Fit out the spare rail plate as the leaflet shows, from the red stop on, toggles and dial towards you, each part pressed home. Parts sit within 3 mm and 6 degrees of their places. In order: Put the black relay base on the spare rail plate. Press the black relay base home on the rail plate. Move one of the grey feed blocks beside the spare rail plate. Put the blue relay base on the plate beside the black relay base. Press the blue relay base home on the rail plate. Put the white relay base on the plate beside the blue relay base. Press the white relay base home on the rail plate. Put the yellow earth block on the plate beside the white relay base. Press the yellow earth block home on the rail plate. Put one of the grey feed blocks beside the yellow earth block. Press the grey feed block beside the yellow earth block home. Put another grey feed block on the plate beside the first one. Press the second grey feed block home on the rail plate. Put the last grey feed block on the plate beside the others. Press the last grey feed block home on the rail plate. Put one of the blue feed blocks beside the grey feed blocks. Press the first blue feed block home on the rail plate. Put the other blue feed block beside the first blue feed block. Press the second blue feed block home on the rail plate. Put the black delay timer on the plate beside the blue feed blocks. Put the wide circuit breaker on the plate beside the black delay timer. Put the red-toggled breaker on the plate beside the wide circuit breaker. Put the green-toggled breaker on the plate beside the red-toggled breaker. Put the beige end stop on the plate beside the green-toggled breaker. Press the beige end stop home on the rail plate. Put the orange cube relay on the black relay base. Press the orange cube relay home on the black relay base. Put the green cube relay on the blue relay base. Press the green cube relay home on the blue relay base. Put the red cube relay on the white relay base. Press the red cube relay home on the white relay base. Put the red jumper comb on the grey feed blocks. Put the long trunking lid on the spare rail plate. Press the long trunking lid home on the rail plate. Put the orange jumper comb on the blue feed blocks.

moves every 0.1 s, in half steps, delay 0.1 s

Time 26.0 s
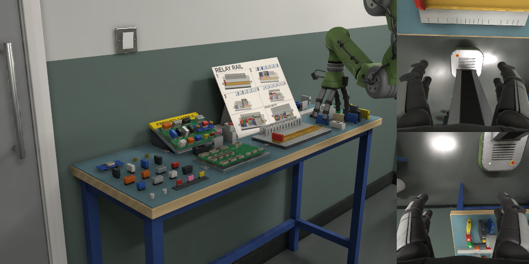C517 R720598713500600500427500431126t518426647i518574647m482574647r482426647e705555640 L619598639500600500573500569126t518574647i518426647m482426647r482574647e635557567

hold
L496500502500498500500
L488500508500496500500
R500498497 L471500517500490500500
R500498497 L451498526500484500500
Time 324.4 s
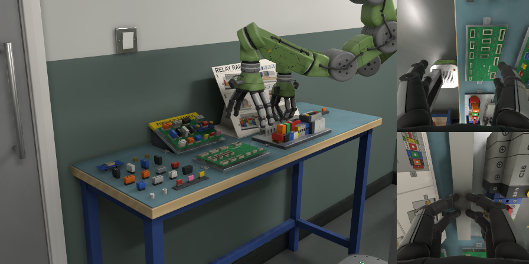C517 R583616688499600501569501427009t518487646i518513646m482513646r482488646e660561686 L540591597499600500434500575126t518574647i518426647m482426647r482574647e611552612

Rt500512495i500482492m500482492r500518492
R511536497i500487494
R514538494t499506498i500492497m500490496r500510496
Rt499505499i500493497m500491497r500508497
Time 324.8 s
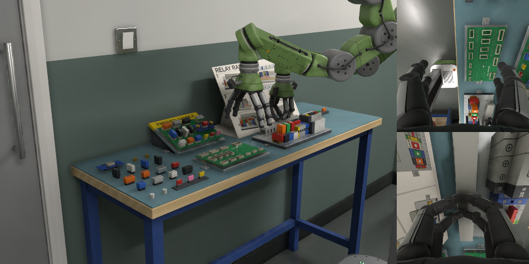C517 R582617689498600502569502427000t519493642i518504642m482506643r482496643e660561686 L539592597500600500434500575126t518574647i518426647m482426647r482574647e611552612

Rm500490497
Rt499506499i500492497m500490496r500509496
Rr500510496
R515534493r500509496
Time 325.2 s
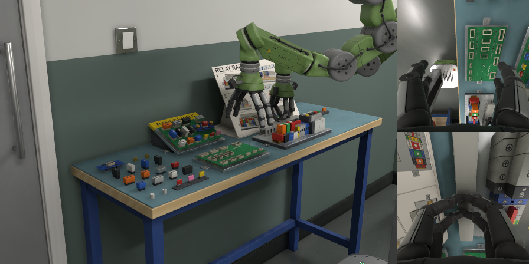C517 R582617688498600502569503427000t519493643i518504643m482506643r482495643e660561686 L540591597499600500434500575126t518574647i518426647m482426647r482574647e611552612

R514514491t499502501i500497499m500495499r500504499
R514492494t499494503i500507502m500505502r500494502
R517480502t500490503i500514504m500512503r500487503
R520472516t500490503i500514504m500512503r500487503
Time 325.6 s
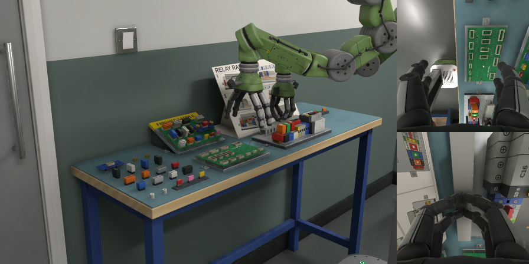C517 R583616688500600501569501427002t518489645i518507644m482508644r482492644e660561686 L539592597500600500434500575126t518574647i518426647m482426647r482574647e611552612

R536476537t500494501i500509502r500491502
R551486557
R564494575
R570498586i500501500
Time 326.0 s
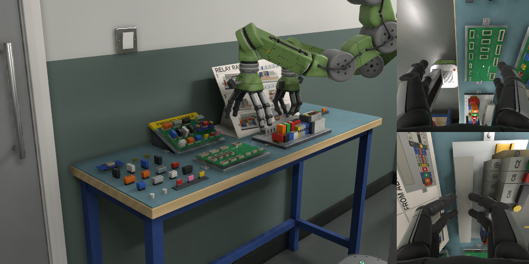C517 R591612696500600500569500427021t518481647i518518647m482519647r482481647e666563688 L539591597500600500434500575126t518574647i518426647m482426647r482574647e612552612

R574500590
R575500590
R576500591
R577500590
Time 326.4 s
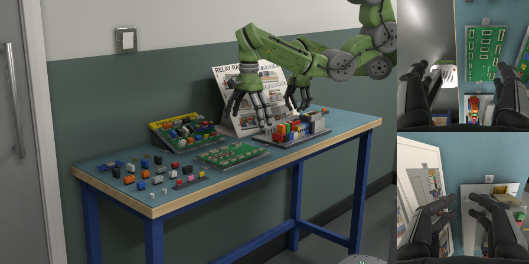C517 R606612715500600500569500427022t518481646i518519647m482519647r482481647e677566692 L539592597500600500434500575126t518574647i518426647m482426647r482574647e611552612

R577502590
R576504591
R576506591
R576510591
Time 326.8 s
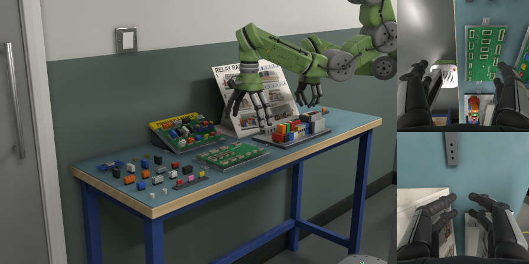C517 R621612734500600500569500427022t518481646i518519647m482519647r482481647e685567695 L539592597500600500434500575126t518574647i518426647m482426647r482574647e611552612

R576516591
R573518589
R567518580
R557514568
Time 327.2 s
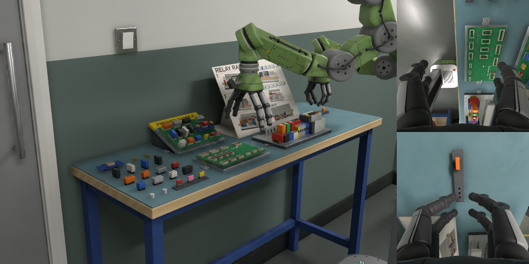C517 R636615752500600499569500427022t518481646i518519647m482519647r482481647e689567698 L539592597500600500434500575126t518574647i518426647m482426647r482574647e611552612

R539510548
R525506529
R513502512
hold
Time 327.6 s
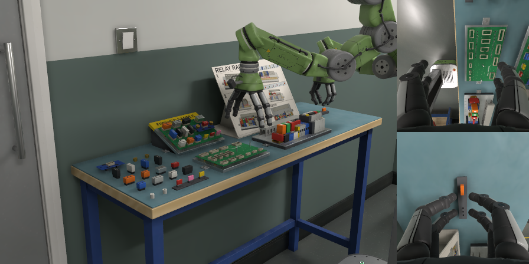C517 R643617761500600500569500427022t518481646i518519647m482519647r482481647e690567701 L539592597500600500434500575126t518574647i518426647m482426647r482574647e611552612

hold
hold
hold
R500510500
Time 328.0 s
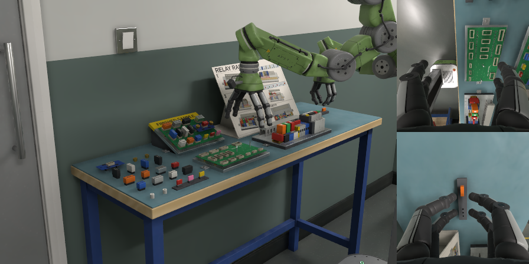C517 R643617761500600500569500427022t518481646i518519647m482519647r482481647e690567701 L539592597500600500434500575126t518574647i518426647m482426647r482574647e611552612

R500522500
R501530501
R503530500499500501500
R503524500
